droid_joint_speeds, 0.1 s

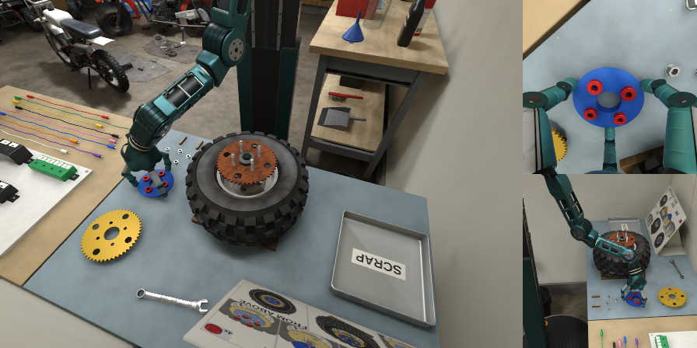R joints 29 15 60 -34 -48 -122, 429 -244 18, 0 0 -100, -35 94 0, 104, tips 0 -62 153, 50 29 153, -52 30 152. Torso joints 835. Base. Camera 811 174 615, -63 -13 -77, -22 98 1

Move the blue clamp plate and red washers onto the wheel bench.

[0.00, 0.02, -0.06, -0.02, 0.03, 0.02, 0.36, 0.000, -0.065, 0.000, 0.085, 0.045, 0.005, -0.085, 0.055, 0.005, 0.000, 0.000, 0.000, 0.00]
